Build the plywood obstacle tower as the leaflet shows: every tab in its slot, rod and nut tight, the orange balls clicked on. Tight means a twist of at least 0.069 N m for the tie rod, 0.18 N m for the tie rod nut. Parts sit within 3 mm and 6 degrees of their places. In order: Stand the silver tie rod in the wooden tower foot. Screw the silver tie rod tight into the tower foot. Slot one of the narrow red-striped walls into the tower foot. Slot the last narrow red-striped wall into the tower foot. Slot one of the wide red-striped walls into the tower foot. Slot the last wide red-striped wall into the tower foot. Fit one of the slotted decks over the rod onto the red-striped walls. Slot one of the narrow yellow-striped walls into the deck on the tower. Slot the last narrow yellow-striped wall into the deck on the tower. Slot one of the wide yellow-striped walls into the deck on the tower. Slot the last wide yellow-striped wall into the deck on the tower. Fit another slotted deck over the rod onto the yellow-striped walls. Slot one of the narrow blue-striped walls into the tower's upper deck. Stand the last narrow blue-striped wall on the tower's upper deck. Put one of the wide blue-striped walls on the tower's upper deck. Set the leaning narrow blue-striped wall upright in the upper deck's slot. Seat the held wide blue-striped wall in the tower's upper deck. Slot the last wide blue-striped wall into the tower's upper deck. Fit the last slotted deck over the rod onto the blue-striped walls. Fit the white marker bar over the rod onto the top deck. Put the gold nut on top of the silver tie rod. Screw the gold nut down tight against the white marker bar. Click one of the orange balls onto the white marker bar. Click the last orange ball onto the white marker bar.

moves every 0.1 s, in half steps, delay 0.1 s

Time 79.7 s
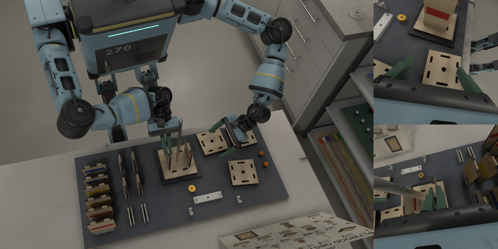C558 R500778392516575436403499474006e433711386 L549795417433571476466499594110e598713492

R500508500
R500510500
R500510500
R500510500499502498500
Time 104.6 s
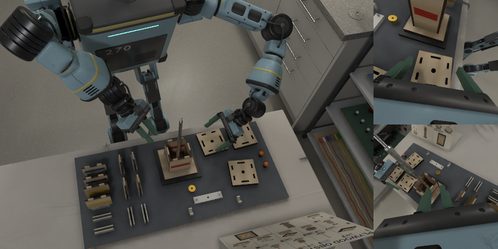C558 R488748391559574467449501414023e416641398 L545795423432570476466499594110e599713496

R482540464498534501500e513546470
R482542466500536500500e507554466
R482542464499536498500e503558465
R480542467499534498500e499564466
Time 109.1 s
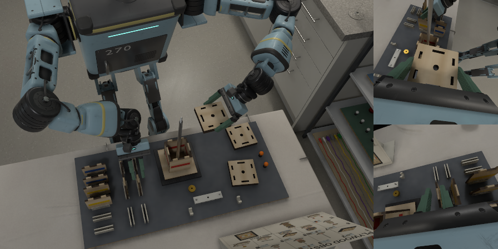C558 R475780369517574435403500475023e412690379 L537747418433571479469499595104e601694500

L483390487e496460487
L478402484501502502500
L469400477501502502500
L448420465500504500500
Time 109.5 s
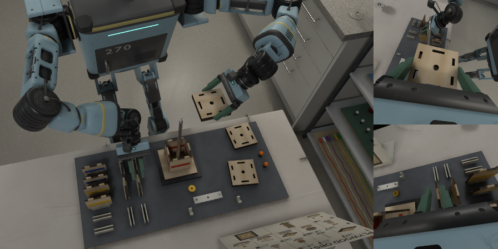C558 R475780369517574435403500475023e413690379 L533724415432570480471499596104e601686498

L430444450
L421468442500502500500e471470415
L421484440e466470417
L433496451e469482432
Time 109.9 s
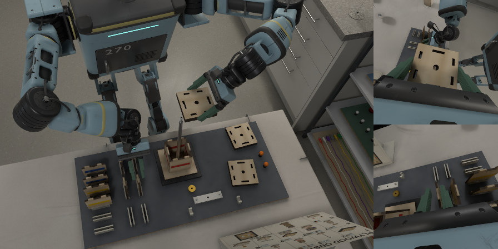C558 R474780369517574435403500475023e413690379 L518714405432571482473498596104e596679482

R502496499500500500500 L452500465498500501500e475492451
L475516483e487502473
L493524492
L499516498
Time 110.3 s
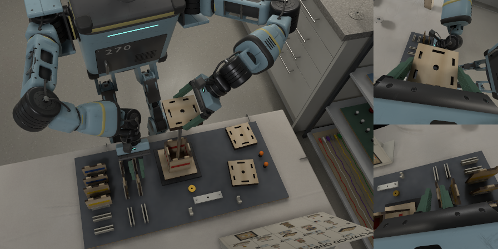C558 R475780369517574435403500475023e413690379 L509716398432571482473498596104e590677471

hold
hold
hold
L502500499500502500500
hold
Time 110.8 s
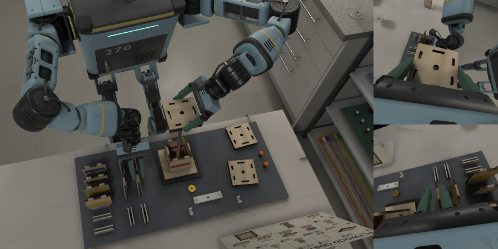C558 R475780369517574435403500475023e413690379 L509717398432571482473499596104e590678471

L500502500
L500506500
L501510502
L501510502
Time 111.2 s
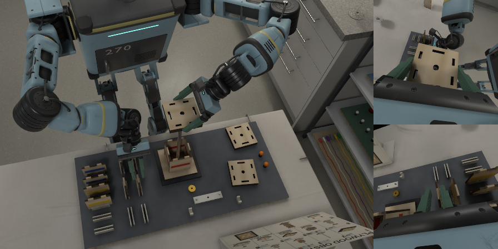C558 R475780369517574435403500475023e413690379 L509718398432571482474499596104e590678470

L500510500
L500510500
L500510500
L500510500
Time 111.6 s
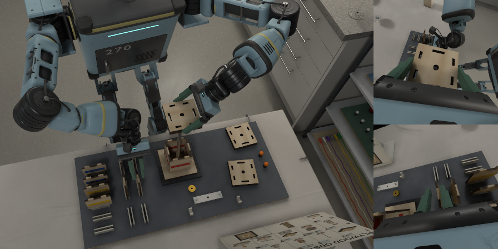C558 R475780369517574435403500475023e413690379 L509720398432571482474499596104e591679470

L500510500
L500510500
L500510500
L500512500
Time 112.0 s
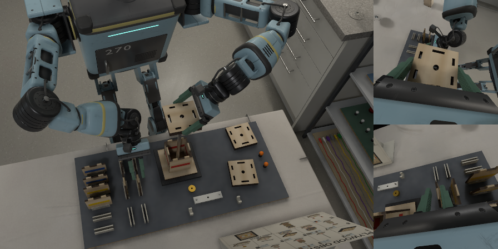C558 R475780369517574435403500475023e413690379 L509722398432571482474499596104e591680470

L500512500
L500510500
L500508500
L501508502
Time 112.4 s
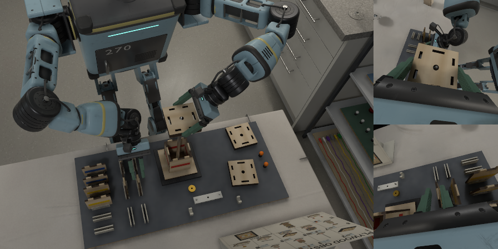C558 R475780369517574435403500475023e413690379 L509725398432571482474499596104e591682470

L501510502
L500510500
L500508500
hold
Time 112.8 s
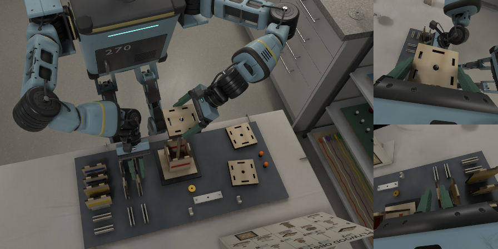C558 R475780369517574435403500475023e413690379 L509727398432571482474499596104e591683470

hold
hold
L500508500
L500522500
L500538500
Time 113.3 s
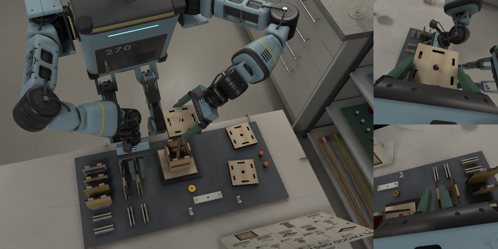C558 R475780369517574435403500475023e413690379 L509728398432571482474499596104e591683470

L500552500
L501562502
L500564500
L500562500
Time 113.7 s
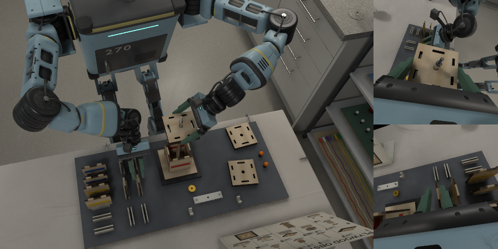C558 R475780369517574435403500475023e413690379 L509739398432571482474499596104e591689469

L500562500
L500564500
L500564500
L500564500
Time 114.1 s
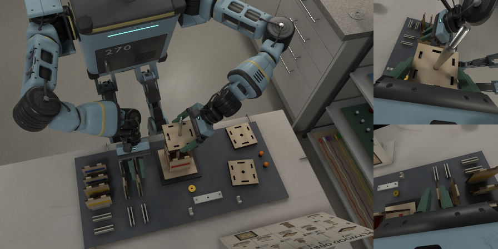C558 R475780369517574435403500475023e413690379 L509753398432571482474499596104e591696468

L500564500
L501556502
L500540500
L500524500
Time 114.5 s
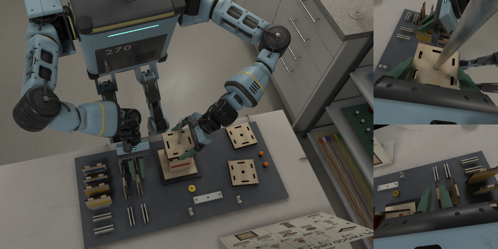C558 R475780369517574435403500475023e413690379 L509766398432571482473499596104e589704467

hold
hold
hold
hold
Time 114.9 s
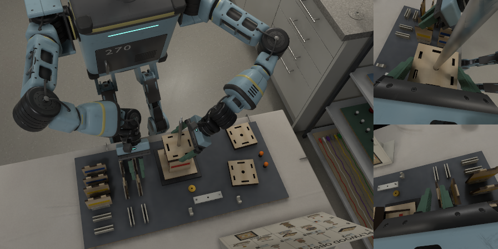C558 R475780369517574435403500475023e413690379 L509769398432571482473499596104e589705466

L498500501501500502500
L498502501
L500506500
L500508500
L501508502
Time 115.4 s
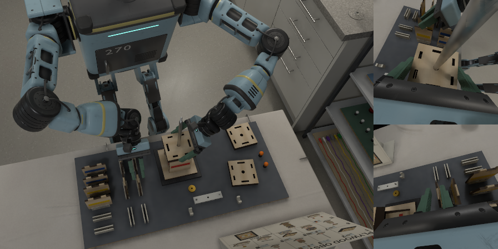C558 R475780369517574435403500475023e413690379 L509770398431570482473498596104e589706466

L501508502
L500510500
L498510501
L498510501
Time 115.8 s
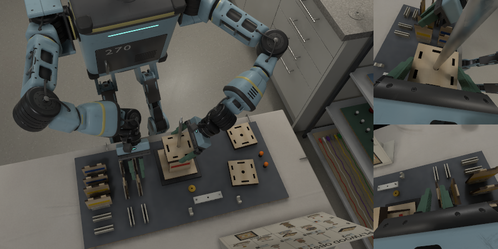C558 R475780369517574435403500475023e413690379 L509772398431570482473498596104e589707466

L501508502
hold
hold
R499512498 L501502502500500500510
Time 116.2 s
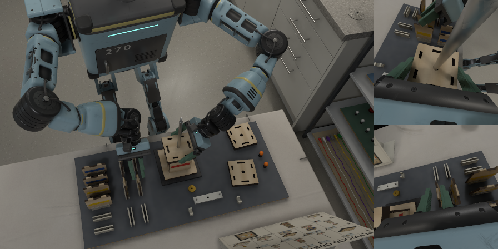C558 R475780369517574435403500475023e413690379 L509773398431570482473499596104e588708466

R499524496e493530498 L501500502
R501536496e484548497
R501540496e483556499
R501534497500500500500e488548502
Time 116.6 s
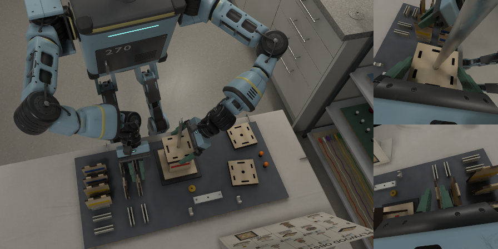C558 R474785368517574435403500475023e411696379 L509773398432571482473499596110e589708466

R500526500500500500478e490534501 L500496500
Re494518502 L509484503
R500504500 L518472504
R500500500 L530466507500496500500
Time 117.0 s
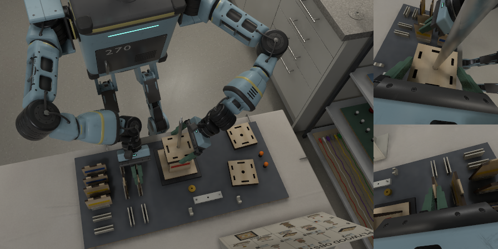C558 R474790368516574435403500475006e409704379 L510771398431570482473499596110e589707467

L539472510502492499500
L553480512502486499500
R500498500 L561494511504478499500
R500484500 L568504509506470498500e522480547
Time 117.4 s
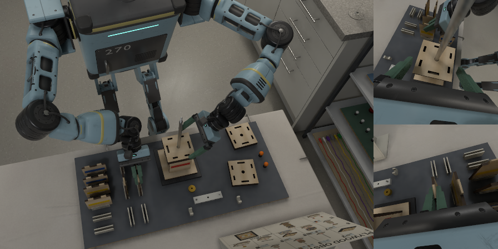C558 R474790368517574435403500475006e409704379 L518765400433571478467498595110e593703474

R500466500 L569510504505466496500
R500444500 L562516496505464496500
R500426500 L553522488505464496500
R497418499 L550524485505462496500
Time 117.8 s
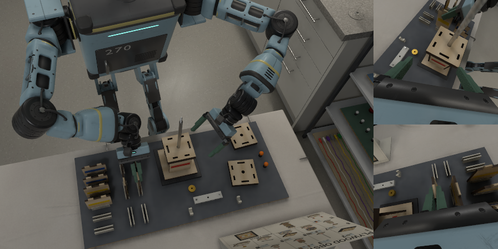C558 R474783368517574435403500475006e407699378 L532767401442573465445496583110e597699483

R497416499 L550526485505462496500
R498418501501500502500e489440504 L550524485505464496500
R501422502 L550524485505464496500
R508432510 L552524485503464497500e497488492
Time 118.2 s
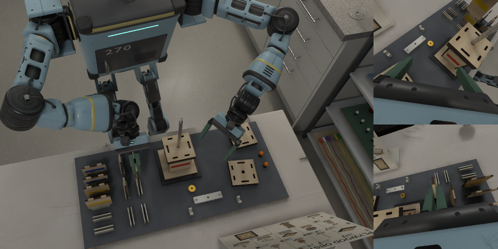C558 R474765368517574435403500475006e403687378 L543773398455577454424494565110e598697485

R518446523 L551526487505464496500
R532466540 L550524485505464496500
R542484556 L551526487505462496500
R552492567 L551526487505462496500
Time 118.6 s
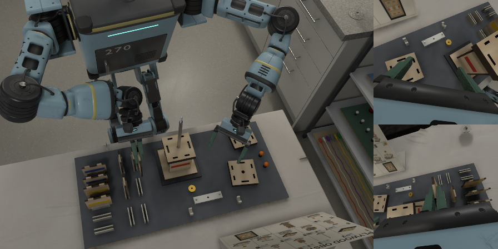C558 R478753373517575436403500475006e407679380 L554778395471579447409495542110e598696484

R560494577 L552524487505462496500
R562496583e601504525 L551524489505462496500
R562496583 L551524489505464496500e497516492
R562496583 L547522490503466497500e496512489
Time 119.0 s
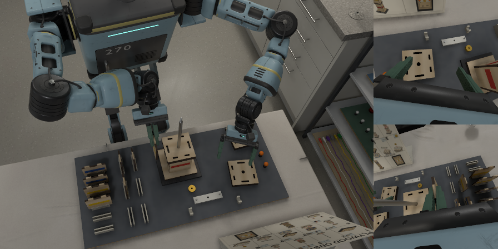C558 R491751389516575435403500475006e426680383 L566784392489582444401496514110e597701484

R562496583 L543522490503468497500e494516489
R561494581 L532526494503476497500
R562496576 L520532496504484499500
R563496555501500497500 L508536499
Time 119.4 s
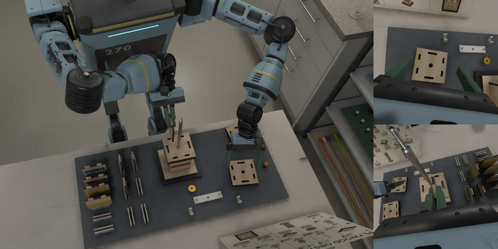C558 R504750407516575435403499475006e446682392 L575789390503584446400499491110e596705482

R563496523 L502532499
R551498475 L500520500
R538498437
R524498422
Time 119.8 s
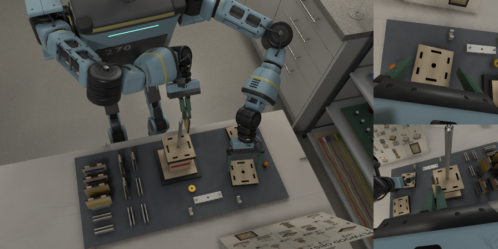C558 R517750412516575436403500475006e455684398 L576796390505585447401499488110e595709480

R515500432
R504510456
R497516480
R496512493
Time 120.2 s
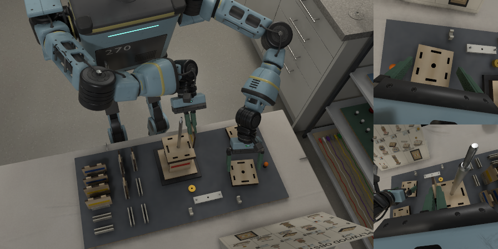C558 R521750398517575436403501475006e451685395 L576796390505584447401499488110e595709480

hold
hold
R500500500501500502500
hold
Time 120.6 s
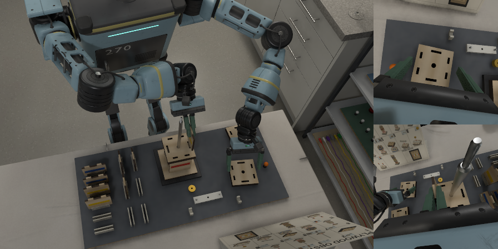C558 R520752397517575436403501475006e450686394 L576796390505584447401499488110e595709480

hold
hold
R498500501498500501500
hold
R498504501
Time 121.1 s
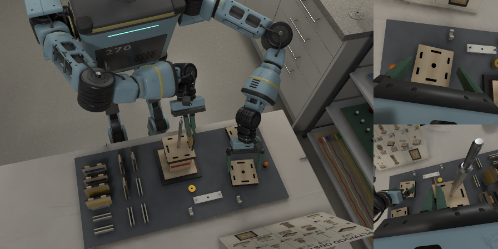C558 R520752397516575436403500475006e450686394 L576796390505584447401499488110e595709480

R500508500
R501510502
R500510500
R500510500
